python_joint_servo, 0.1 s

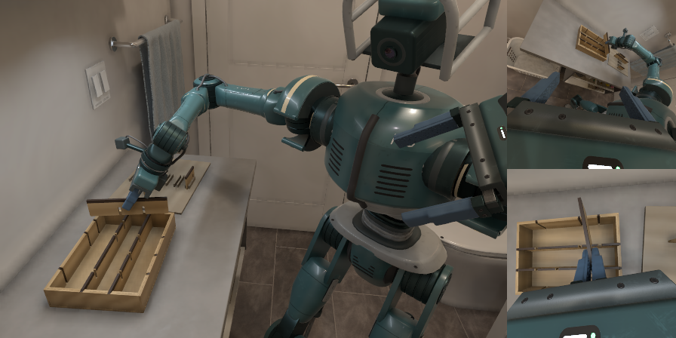R joints 68 83 -72 123 -128 82 80, 441 -428 981, 43 -34 -83, -61 -79 1, 4. L joints 74 57 -15 126 -61 89 38, 315 156 1276, 27 -76 -59, -72 -57 41, 110. Torso joints 408. Base. Camera 725 300 1502, -60 -62 -50, -73 68 3
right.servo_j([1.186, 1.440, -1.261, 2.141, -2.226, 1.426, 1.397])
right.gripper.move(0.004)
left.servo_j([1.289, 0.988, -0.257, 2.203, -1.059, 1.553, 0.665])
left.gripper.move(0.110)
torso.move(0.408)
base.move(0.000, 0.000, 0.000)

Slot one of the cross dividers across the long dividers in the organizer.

right.servo_j([1.175, 1.257, -1.270, 2.034, -2.295, 1.556, 1.558])
right.gripper.move(0.000)
left.servo_j([1.288, 0.988, -0.256, 2.204, -1.058, 1.553, 0.666])
